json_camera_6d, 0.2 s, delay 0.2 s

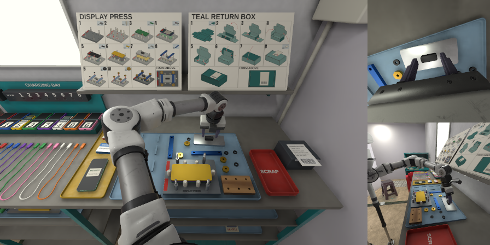R 133 61 752, 1 64 77, 100 5 -6, 56. Base. Head 0 38. Camera 562, 0 -79 -62
{"arm": {"position": [0.133, 0.061, 0.752], "rotation": [0.077, -0.764, 0.641, 0.997, 0.050, -0.060], "gripper": 0.056}, "base": [0.000, 0.000, 0.000], "head": [0.001, 0.665]}

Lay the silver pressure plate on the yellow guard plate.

{"arm": {"position": [0.132, 0.079, 0.766], "rotation": [0.078, -0.763, 0.642, 0.997, 0.051, -0.060], "gripper": 0.034}, "base": [0.000, 0.000, 0.000], "head": [0.002, 0.664]}
